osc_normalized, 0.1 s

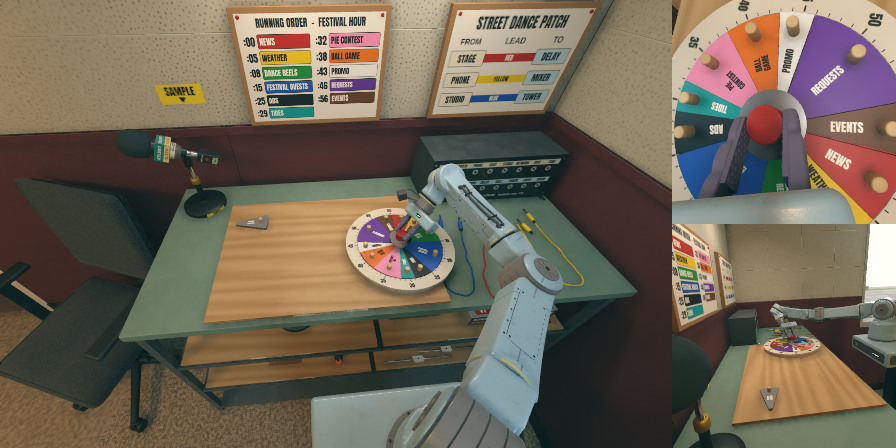R 598 -74 84, -26 66 -71, 93 37 0, 30. Camera 21 177 702, 71 -7 -71, -9 -100 0

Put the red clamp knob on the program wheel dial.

[-0.001, 0.001, -0.005, 0.000, 0.000, 0.000, 1.00]
